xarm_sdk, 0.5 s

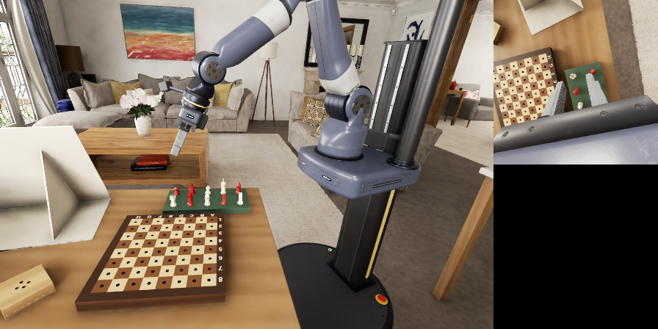R 599 -42 963, 39 -10 -91, -25 -97 0, 36. Base. Camera 683 601 1182, -38 -84 -39, -92 40 4
arm.set_servo_cartesian([598.8, -41.9, 963.1, 179.9, -24.0, -14.7])
arm.set_gripper_position(280)
base.move(0.0, 0.0, 0.0)

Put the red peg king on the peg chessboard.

arm.set_servo_cartesian([583.8, -20.0, 927.4, 179.9, -22.7, -36.1])
base.move(0.0, -0.1, 0.0)
